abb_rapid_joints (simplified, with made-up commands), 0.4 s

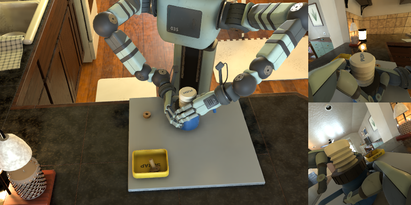R joints 101 6 42 106 -38 55 3, 498 175 967, 22 96 -17, 98 -22 2, 73, tips 12 -3 105, 17 83 105, 3 82 106, -11 82 104. L joints 136 47 27 101 -2 -34 -24, 500 178 1011, -31 -63 -71, -90 44 0, 81, tips 10 21 99, 18 -95 102, 3 -98 104, -12 -102 97. Torso joints 683. Base. Camera 1273 393 1799, -66 -29 -69, -38 93 -3
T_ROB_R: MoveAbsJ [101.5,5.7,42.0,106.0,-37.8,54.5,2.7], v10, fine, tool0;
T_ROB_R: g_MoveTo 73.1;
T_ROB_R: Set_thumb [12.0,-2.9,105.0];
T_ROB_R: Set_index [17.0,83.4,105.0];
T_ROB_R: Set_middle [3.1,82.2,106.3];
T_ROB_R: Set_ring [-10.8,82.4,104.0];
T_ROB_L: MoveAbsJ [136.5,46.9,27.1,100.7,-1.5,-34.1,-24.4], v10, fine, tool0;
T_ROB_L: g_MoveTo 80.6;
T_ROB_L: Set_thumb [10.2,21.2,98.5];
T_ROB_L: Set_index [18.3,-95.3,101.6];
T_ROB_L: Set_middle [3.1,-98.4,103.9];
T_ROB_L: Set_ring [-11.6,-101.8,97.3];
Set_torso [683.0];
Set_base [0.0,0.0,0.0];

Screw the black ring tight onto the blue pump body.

T_ROB_R: MoveAbsJ [101.4,5.9,42.2,105.7,-37.3,54.2,3.0], v10, fine, tool0;
T_ROB_R: g_MoveTo 58.1;
T_ROB_R: Set_thumb [12.6,25.1,105.9];
T_ROB_R: Set_index [15.8,68.6,106.9];
T_ROB_R: Set_middle [4.9,67.6,105.7];
T_ROB_R: Set_ring [-10.4,77.6,104.7];
T_ROB_L: MoveAbsJ [148.6,45.4,26.3,128.0,17.6,17.8,10.7], v300, fine, tool0;
T_ROB_L: Set_thumb [10.2,23.0,97.6];
T_ROB_L: Set_index [18.3,-96.6,101.0];
T_ROB_L: Set_middle [3.2,-98.3,104.0];
T_ROB_L: Set_ring [-11.6,-101.2,97.9];
Set_torso [682.0];
